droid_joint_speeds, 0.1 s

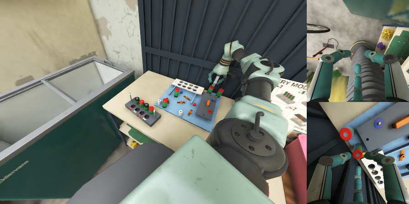R joints 86 84 -87 45 -123 105 56, 309 -784 933, 1 -3 -100, 63 78 -2, 39, tips 0 -28 147, 24 14 147, -24 14 146. L joints 136 61 -126 120 -102 104 -11, 390 327 1063, 0 0 -100, 87 -49 -1, 39, tips 0 28 146, 24 -14 147, -24 -13 146. Torso joints 358. Base. Head -37 47. Camera 88 -50 1392, 54 -41 -73, -60 -80 0

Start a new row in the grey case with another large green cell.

[0.04, 0.00, -0.06, 0.00, 0.02, -0.01, 0.00, 0.72, 0.000, 0.000, 0.000, 0.000, 0.000, 0.000, 0.000, 0.000, 0.000, 0.00, 0.00, 0.00, 0.00, 0.00, 0.00, 0.00, 0.72, 0.000, 0.000, 0.000, 0.000, 0.000, 0.000, 0.000, 0.000, 0.000, 0.000, 0.000, 0.000, 0.00, 0.00, 0.00]
